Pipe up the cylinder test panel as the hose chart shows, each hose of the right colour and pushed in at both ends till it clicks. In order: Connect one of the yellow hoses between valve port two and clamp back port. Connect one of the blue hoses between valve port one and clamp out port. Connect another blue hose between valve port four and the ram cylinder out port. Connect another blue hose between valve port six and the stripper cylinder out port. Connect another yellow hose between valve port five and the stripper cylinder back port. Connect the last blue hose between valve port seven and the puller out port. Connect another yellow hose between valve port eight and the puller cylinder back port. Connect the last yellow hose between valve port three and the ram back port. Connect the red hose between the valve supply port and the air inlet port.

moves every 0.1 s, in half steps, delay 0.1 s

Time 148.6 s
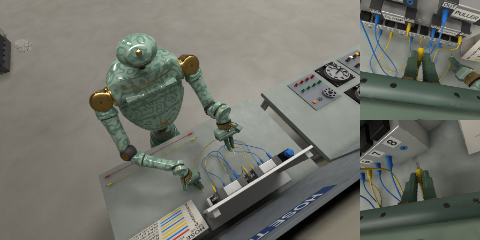C560 R519774285559571462420544458012e418722325 L554710322529579445411500454012e538726394

R533492479
R519496479502500500500
R511498479
R509498480
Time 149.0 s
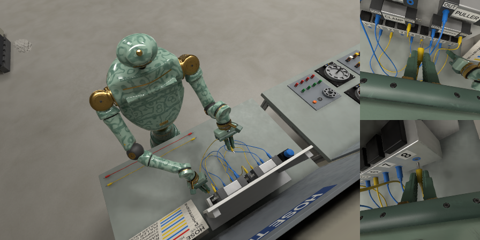C560 R527773280559571462420544459012e428717324 L554710322529579445411500454012e538726394

R507498482
R509500478498500500500
R511500476
R513498471 L502500498
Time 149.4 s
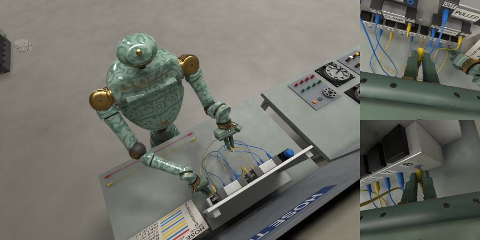C560 R528773278559572463420544458012e431714324 L554710322529579445411500454012e538726394

R513496469
hold
R507498480
R500498496
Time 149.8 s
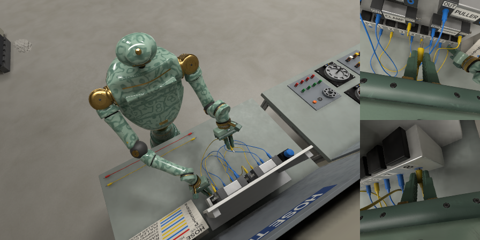C560 R529773276558573464420544458012e434711324 L554709323529578445411500454012e538726394

hold
R500498496
R500498496
hold
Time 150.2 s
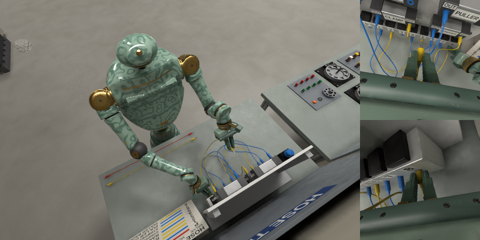C560 R529773276559572463420544458012e433713324 L554710322529579445411500454012e538726394

R500500500500500500500
hold
hold
hold
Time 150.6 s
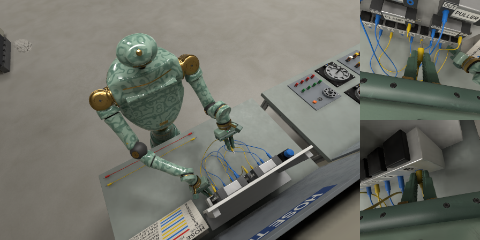C560 R529773276559572463420544458012e433713324 L554710322529579445411500454012e538726394

hold
hold
hold
hold
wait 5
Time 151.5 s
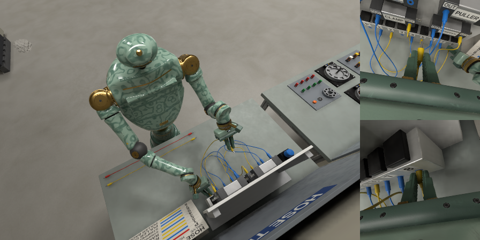C560 R529773276559572463420544458012e433713324 L554710322529579445411500454012e538726394

R500498500500500500514
hold
hold
hold
R493494516
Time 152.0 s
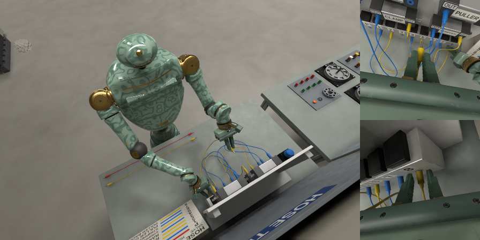C560 R529773276559572463420544458026e433713324 L554710322529579445411500454012e538726394

R476486549498500500500
R457476572
R443468579
R435464569 L492500494
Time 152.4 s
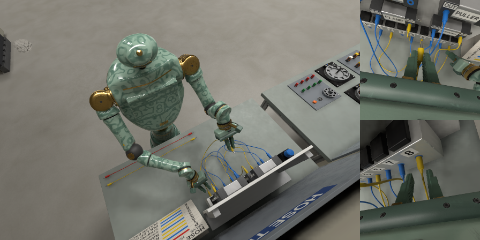C560 R525771284559572463420543458026e423720325 L554710322528579445411500454012e538726394

R422460543e410526500 L475506471
R411456520e405510488 L456512448
R404454504e405500486 L445512438
R402454500e405494488 L443512438
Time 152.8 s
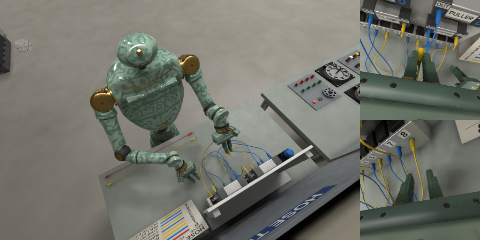C560 R508762294559571462420543458026e404726325 L550711316529579446412500453012e536725391

R404454500e405486488 L447512442
R404454500e405478490 L447514442
R404454500e406472492 L447512440
R414460500e418470494 L454510448
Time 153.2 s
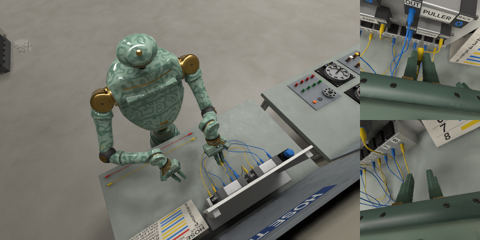C560 R487752294559571462420544458026e383724323 L538714303529579446412500453012e532722384

R450478500e452480496 L471506471
R486492501
hold
hold
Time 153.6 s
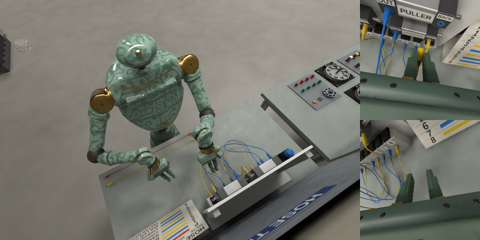C560 R476747294559571462420544458026e372719322 L532716296529579445411500453012e530720380

hold
hold
hold
L491504476500502500500
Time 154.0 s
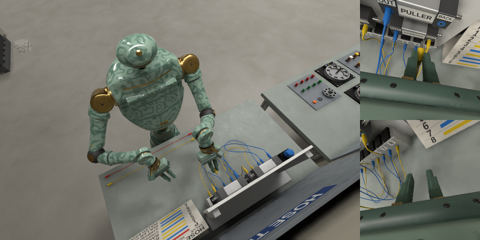C560 R476747294559572462420544458026e372719322 L532716296529579445411500454012e530720380

L482506451
L479506443
L486506449498502500500
L496502462
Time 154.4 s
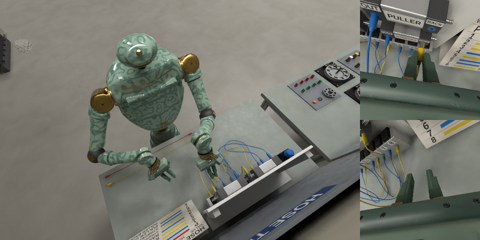C560 R476747293559572462420544458026e372719322 L529717288528579446411500454012e529716375

L507500474
L511498477
L509498480
L509498482
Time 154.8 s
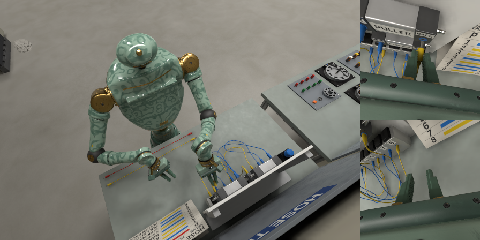C560 R476747294559572462420544458026e372719322 L530718281528579445411500455012e530712372

L509498482
L511500477
L511500477
L511500477
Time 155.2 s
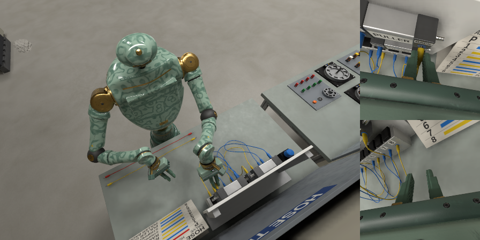C560 R476746294559571462420544458026e372719322 L532718278527579446411500455012e530709370

hold
L504500492
L500500498
L500500500
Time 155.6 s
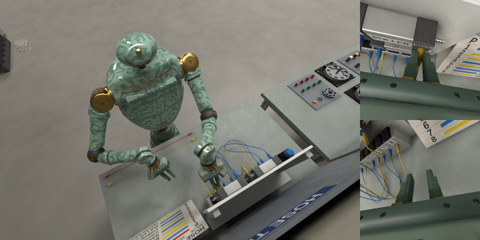C560 R476746294559571462420544458026e372719322 L532718277527579446411500455012e530708369

hold
hold
hold
L500498498500500500514
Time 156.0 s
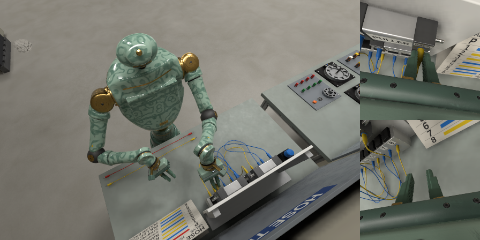C560 R476747294559572462420544458026e372719322 L532718277528579445411500455012e530709370

hold
hold
hold
R496500500500502500500 L496498508
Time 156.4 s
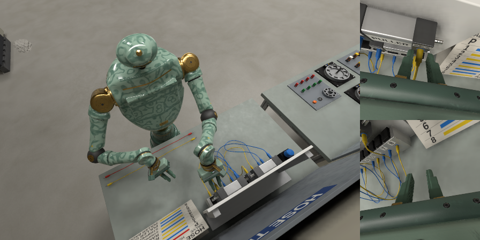C560 R476747293559572462420544458026e372719322 L532718277528579445411500455026e530709370

R474502499498510506500 L482490541e497522518
R452506500499518512500 L467486575e487544531
R440508503499524516500 L474500593500492500500
R438508503497524516500 L490522599500482500500
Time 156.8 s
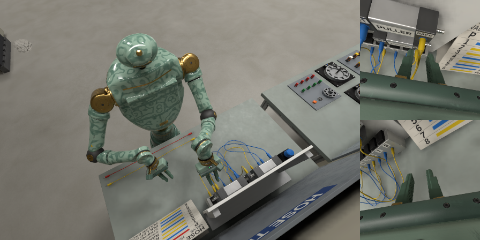C560 R471747293553574458416540464026e370719323 L529716285528579445411500455026e529714373

R438508501497524516500 L506540596502474500500
R440508499499524516500 L514550593502472500500
R438510501499524516500 L516554593502472500500
R438510501497526516500 L518554593502472500500e485546577
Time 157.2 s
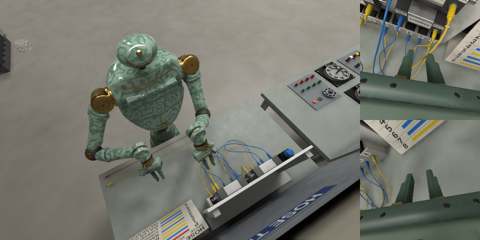C560 R458749293537578449407530478026e367721326 L528723305536578449419499442026e523727386

R436508501497526516500 L518554593502472500500
R438508501497524518500 L518554593502470500500
R438508503499524518500e493506516 L518554595502470500500
R438506503499524516500e493508516 L516554595502472500500
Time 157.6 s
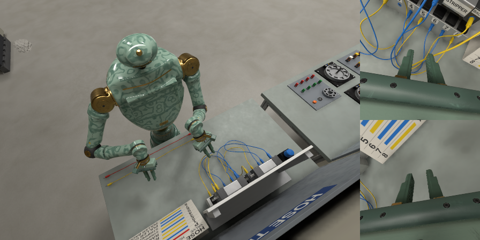C560 R445751293518580443402519495026e364722330 L532735324545579458432499427026e520736403

R436506503497526516500e491510520 L516554595502472500500
R436508503497526516500 L518554593502472500500
R438508503499524516500 L518554593500472500500e506504594
R442506503499522516500 L514550587500474500500e508498588
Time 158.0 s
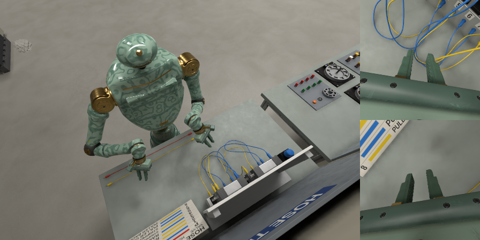C560 R432752294499580440401508513026e362723334 L536746344552579468448500415026e518740423

R464502504499516512500 L508532556502484500500
R486502503 L503512522
hold
R500500498500500500500
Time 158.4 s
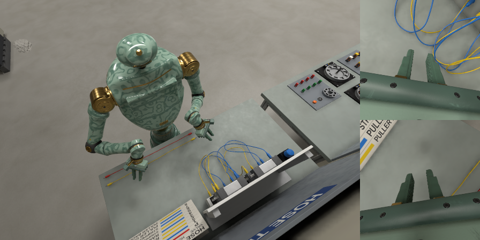C560 R424753294486579440403500523026e361726338 L538753356556579475459500409026e520740435

R500498500
hold
B497497500
B493491500
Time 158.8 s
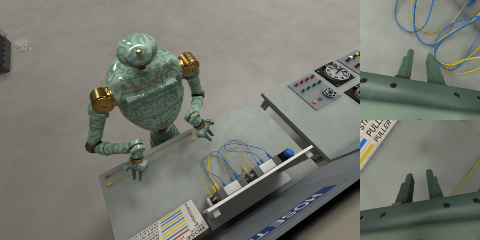C560 R424753294486579440403500523026e361726338 L537753356556579475459500409026e519740435

B489484500
B484478500
B480473500
B478469500
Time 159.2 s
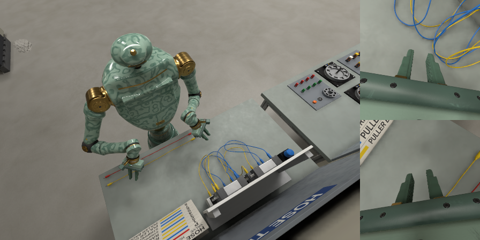C560 R416753295486579440403500523026e354726339 L530753357556579475459500409026e512740436

B476467500
B475466500
B475466500
B477469500
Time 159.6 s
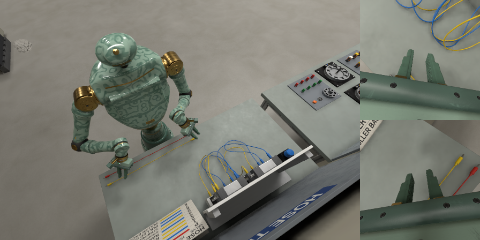C560 R399753298486579440403500523026e337726342 L513753360556579475459500409026e495740439

R500500500 B480472500
B483476500
B487483500
B492489500
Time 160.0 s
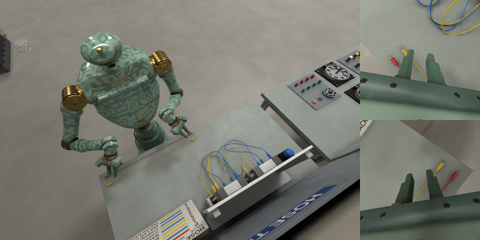C560 R384753300486579440403500523026e322726344 L498753362556579475459500409026e480740441

hold
hold
R500504498500502500500 L504504500500498500500
R488520497500516500500 L512522507500484500500
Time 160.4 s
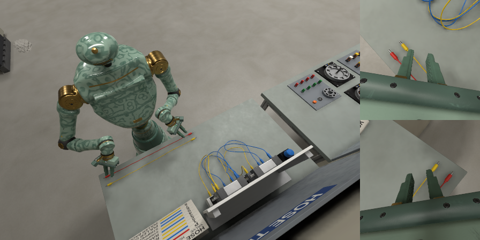C560 R381753301486579440403500523026e319725345 L495753363556579475459500409026e477740441

R476540491500530500500 L521540515500470500500
R472550489500538500500 L525550517500462500500
R474552489500538500500 L527552515500462500500
R474552489500538500500e529526529 L527552517500462500500e486502491
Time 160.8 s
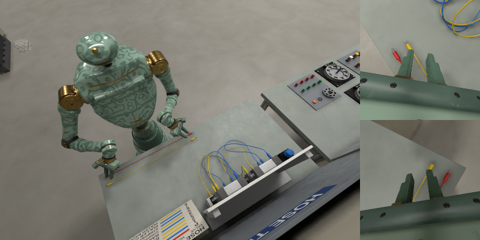C560 R377761299475579444409500541026e321729348 L499760365559579486476500403026e474741441

R474548491498536500500e534528535 L523548517500464498500e490502490
R482530497498522500500e523520527 L514528509498478498500
R494508500500508500500e511508512 L504510504498492500500
hold
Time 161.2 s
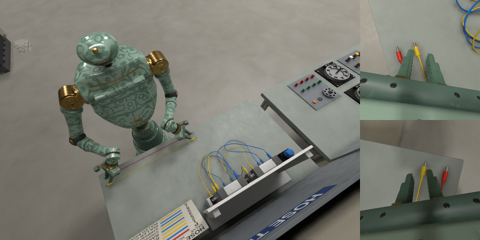C560 R372770297462579451421500561026e327734354 L504770368562579500500500400026e471741439

R500498500
R500502498500502500500 L502502500500498500500
R498518494500516500500e529516515 L508518500500484500500
R493536488498530500500e555526530 L512536499500470500500
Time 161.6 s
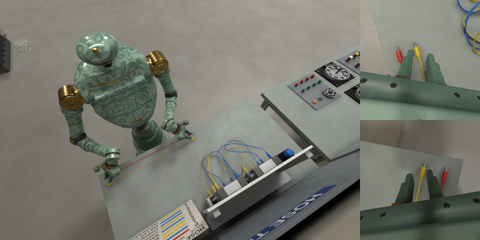C560 R372771297462579452422500562026e328734354 L504770368562579501501500400026e471741439

R491546488500538500500e567526527 L514546499500464500500
R491546488500538500500e565518517 L516548501500464500500
R492544490500528500500e544510508 L514546501500476500500
R492542494498514500500e518502501 L512540503500488500500
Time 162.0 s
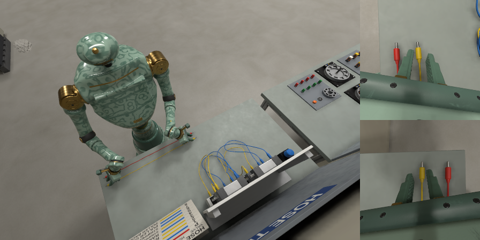C560 R370779295451579463440500580026e340739359 L507779368560579516525500403026e467742432

R494524496498506500500e502500498 L508524504
R498508500
hold
hold
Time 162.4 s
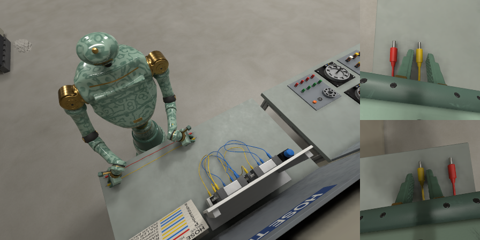C560 R369785294448579466445500584026e343739359 L509785369559579519531500405026e468742430

R500498500500498500474 L500502500500500502474
hold
R500500500500500500500
hold
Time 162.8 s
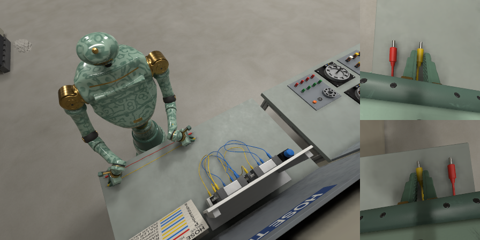C560 R369785294449579466445500583012e342739359 L509785368558579519531500405012e468742430

hold
hold
R504454500 L498460500
R508414500500498500500e537510526 L496420498500502500500
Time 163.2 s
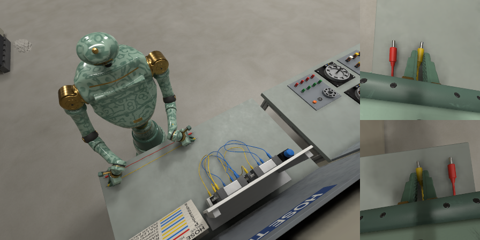C560 R369784294448579466445500583012e342739359 L509784369558579519531500405012e468742430

R518414503500488500500 L492418490500512500500
R530434507500476502500 L487436481500522498500
R542448506500468502500 L481450473502530498500
R548456506500464502500 L479458469500534500500e518500501
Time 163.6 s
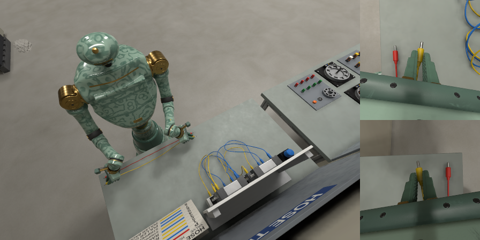C560 R374768294454579460435500576012e348741363 L506769365560579512520500402011e464742429

R552458506500464502500 L477462467500536500500e524498503
R552458508500464500500 L477464467500536500500e522498499
R552456508500464500500 L477464467500534500500e518498495
R552458506500464500500 L477464467500534500500e518498493
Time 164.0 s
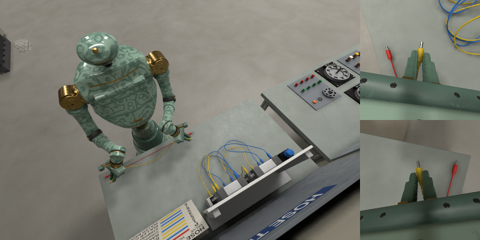C560 R385759296465579449417500556012e348740362 L501761358561579496494500400011e468742429

R554458506500464500500 L477462467500534500500e520496491
R552458508500464500500 L475462467500536500500
R552458510500464500500 L475464467500536500500
R552458510500464500500 L475464467500534500500
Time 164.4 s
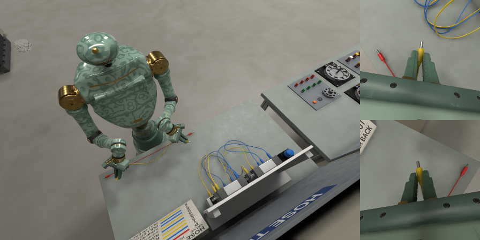C560 R397750297480579442405499532012e350739359 L496753351558579481468500405011e472741427

R552458508500464500500e513494473 L475464467500534500500
R552458508500464498500 L475464467500534502500
R552458510500464500500 L473462467500536502500
R555458512500464500500 L473462467498536500500e523490479
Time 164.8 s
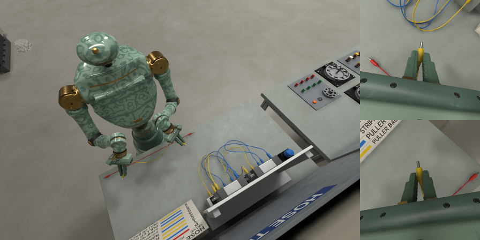C560 R408740299496579438400500506012e353738354 L491745344551579467445500416011e475740423

R555458512500464500500 L473464469498534500500e527490477
R552458510500464500500 L475464469500534500500
R552458510500464500500e527488475 L473464469500536500500
R553458512500464500500e529484475 L471462469500536500500
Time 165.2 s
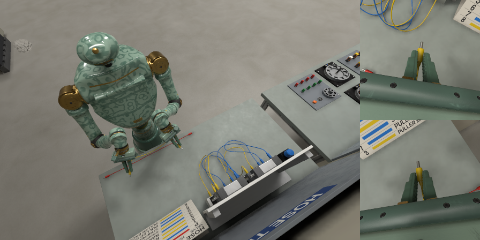C560 R420732301512579440402499479012e360737350 L485737337541579454426500433011e479738418

R553458512502464500500 L471462469500534500500
R549460512502466498500 L473466471500532502500
R530474507500478498500 L483478481500520502500
hold
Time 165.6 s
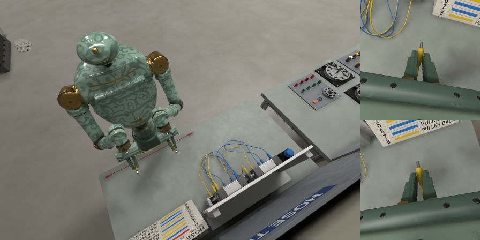C560 R430723304527579445410500456012e367733346 L479730331529579446412500453011e481736411

hold
hold
hold
hold
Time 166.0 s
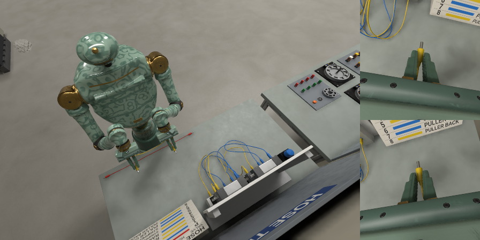C560 R431723304528579445411500454012e367733345 L479730330528579446411500454011e481735410

hold
hold
B501504500
B503512500
